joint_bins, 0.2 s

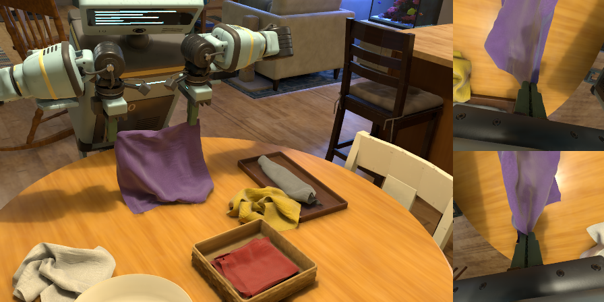R joints 140 43 -82 115 116 -104 -14, 416 -177 200, -13 0 -99, 99 1 -13, 2. L joints 147 23 -91 105 121 -93 -7, 413 55 201, -14 0 -99, -99 0 14, 2. Torso joints 293. Base. Camera 1450 -469 717, -75 47 -47, 51 86 5

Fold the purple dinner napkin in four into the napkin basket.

142 119 125 111 144 122 125 7 135 131 133 119 139 114 122 7 128 128 128 128
